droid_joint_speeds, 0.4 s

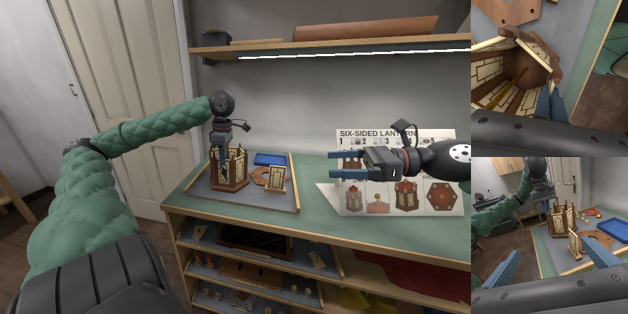R joints 85 34 -73 117 -45 39 -43, 583 148 217, -30 92 -26, 95 31 0, 110. L joints -8 90 33 132 107 -108 -14, 469 480 146, -1 1 -100, -85 -52 0, 5. Torso joints 458. Base. Camera 124 69 419, 64 64 -43, 71 -71 0

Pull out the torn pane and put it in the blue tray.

[0.00, 0.00, 0.00, 0.00, 0.00, 0.00, 0.00, 0.00, 0.08, 0.12, 0.04, -0.07, 0.16, -0.02, 0.00, 1.00, 0.000, 0.000, 0.000, 0.000]
